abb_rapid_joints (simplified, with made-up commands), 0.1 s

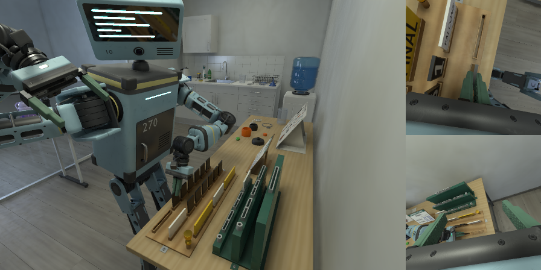R joints 113 116 -41 138 121 -85 -141, 222 -402 519, 74 18 -64, 1 -97 -25, 110. L joints 73 9 -99 115 -127 70 19, 238 -101 75, 0 -37 -93, -100 1 0, 5. Torso joints 505. Base. Camera 660 -675 632, -42 82 -38, 89 45 -1
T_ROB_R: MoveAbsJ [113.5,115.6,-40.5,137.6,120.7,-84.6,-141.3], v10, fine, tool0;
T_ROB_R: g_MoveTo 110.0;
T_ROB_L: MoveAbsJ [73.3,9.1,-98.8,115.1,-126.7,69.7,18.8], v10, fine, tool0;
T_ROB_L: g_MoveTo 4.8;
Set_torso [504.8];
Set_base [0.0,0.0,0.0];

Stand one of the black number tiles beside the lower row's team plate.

T_ROB_L: MoveAbsJ [74.7,9.1,-97.2,116.7,-124.9,71.4,19.5], v80, fine, tool0;
T_ROB_L: g_MoveTo 0.0;
Set_base [-0.1,0.1,0.0];
